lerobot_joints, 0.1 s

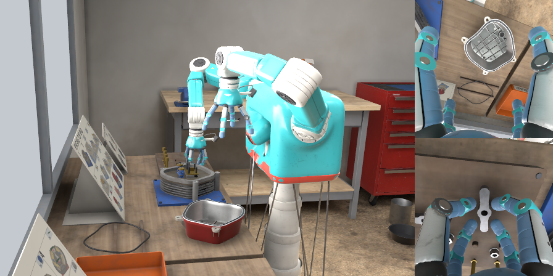R joints 94 69 -111 135 80 -59 32, 315 -258 860, -1 -1 -100, 63 78 -2, 31, tips 0 -22 124, 22 0 123, 0 22 123, -22 0 124. L joints 115 81 -76 129 -53 93 -132, 299 240 1140, -1 1 -100, -90 43 1, 126, tips 0 73 123, 73 0 123, 0 -73 123, -73 0 123. Torso joints 428. Base. Camera 600 1528 1469, -18 -95 -26, -98 17 3
{"right_j1.pos": 93.5, "right_j2.pos": 69.0, "right_j3.pos": -110.8, "right_j4.pos": 134.5, "right_j5.pos": 79.7, "right_j6.pos": -59.0, "right_j7.pos": 32.5, "right_grip.pos": 25, "right_thumb_x.pos": 0.0, "right_thumb_y.pos": -22.3, "right_thumb_z.pos": 123.6, "right_index_x.pos": 21.9, "right_index_y.pos": 0.0, "right_index_z.pos": 123.0, "right_middle_x.pos": 0.0, "right_middle_y.pos": 22.3, "right_middle_z.pos": 123.4, "right_ring_x.pos": -22.2, "right_ring_y.pos": 0.0, "right_ring_z.pos": 123.5, "left_j1.pos": 115.5, "left_j2.pos": 80.9, "left_j3.pos": -76.3, "left_j4.pos": 128.5, "left_j5.pos": -53.0, "left_j6.pos": 93.5, "left_j7.pos": -132.2, "left_grip.pos": 100, "left_thumb_x.pos": 0.0, "left_thumb_y.pos": 72.7, "left_thumb_z.pos": 123.1, "left_index_x.pos": 72.8, "left_index_y.pos": 0.0, "left_index_z.pos": 123.1, "left_middle_x.pos": 0.0, "left_middle_y.pos": -72.8, "left_middle_z.pos": 123.1, "left_ring_x.pos": -72.8, "left_ring_y.pos": 0.0, "left_ring_z.pos": 123.1, "t1.pos": 428.4, "forward.pos": 0.0, "left.pos": 0.0, "turn_left.pos": 0.0}

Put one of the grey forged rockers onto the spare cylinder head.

{"right_j1.pos": 92.8, "right_j2.pos": 68.5, "right_j3.pos": -111.0, "right_j4.pos": 134.1, "right_j5.pos": 78.8, "right_j6.pos": -58.7, "right_j7.pos": 32.8, "right_grip.pos": 25, "right_thumb_x.pos": 0.0, "right_thumb_y.pos": -22.4, "right_thumb_z.pos": 123.5, "right_index_x.pos": 22.0, "right_index_y.pos": 0.0, "right_index_z.pos": 123.0, "right_middle_x.pos": 0.0, "right_middle_y.pos": 22.5, "right_middle_z.pos": 123.4, "right_ring_x.pos": -22.4, "right_ring_y.pos": 0.0, "right_ring_z.pos": 123.5, "left_j1.pos": 115.5, "left_j2.pos": 80.9, "left_j3.pos": -76.3, "left_j4.pos": 128.5, "left_j5.pos": -53.0, "left_j6.pos": 93.5, "left_j7.pos": -132.2, "left_grip.pos": 100, "left_thumb_x.pos": 0.0, "left_thumb_y.pos": 72.7, "left_thumb_z.pos": 123.1, "left_index_x.pos": 72.8, "left_index_y.pos": 0.0, "left_index_z.pos": 123.1, "left_middle_x.pos": 0.0, "left_middle_y.pos": -72.8, "left_middle_z.pos": 123.1, "left_ring_x.pos": -72.8, "left_ring_y.pos": 0.0, "left_ring_z.pos": 123.1, "t1.pos": 428.4, "forward.pos": 0.0, "left.pos": 0.0, "turn_left.pos": 0.0}
